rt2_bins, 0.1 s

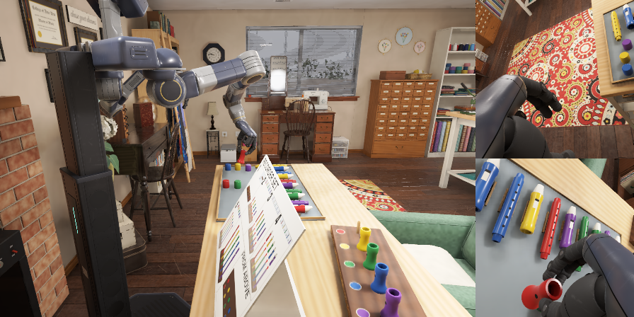R 513 -146 152, -24 14 -96, 42 -88 -23, 19, tips 15 28 124, 24 61 126, 6 62 126, -10 43 56, -22 42 51. L 443 250 331, 0 0 -100, -94 34 0, 50, tips 15 -15 124, 24 -79 125, 6 -79 125, -10 -40 66, -22 -39 59. Base. Camera -427 -1000 496, 69 66 -29, 69 -73 -1

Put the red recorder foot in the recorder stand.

0 124 107 129 137 134 137 246 128 128 128 128 128 128 128 128 128 128 128 128 128 128 128 128 128 128 128 128 128 123 128 128 128 128 128 128 128 128 128 128 128 128 128 128 128 128 128 128
